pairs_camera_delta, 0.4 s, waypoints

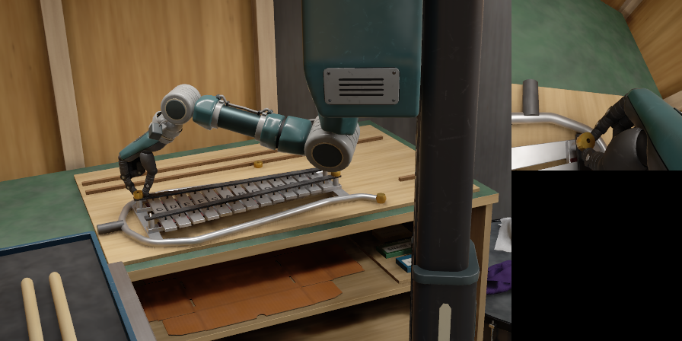R -253 41 1641, 3 93 38, -97 -7 25, 4, tips 16 34 124, 16 59 125, 7 45 62, -10 43 56, -22 42 51. Base. Camera 692, -5 -93 -37

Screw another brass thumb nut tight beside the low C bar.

position x=-1 y=+1 z=-3 rotation rx=+1.2 ry=+25.1 rz=+10.2 grip=-4 thumb thumb_x=+7 thumb_y=+23 thumb_z=-9 index index_x=+5 index_y=-22 index_z=-10 middle middle_x=+0 middle_y=+0 middle_z=+0 ring ring_x=+0 ring_y=-1 ring_z=+0 little little_x=+0 little_y=+0 little_z=+0 | base forward=+0 left=+0 turn_left=+0.0
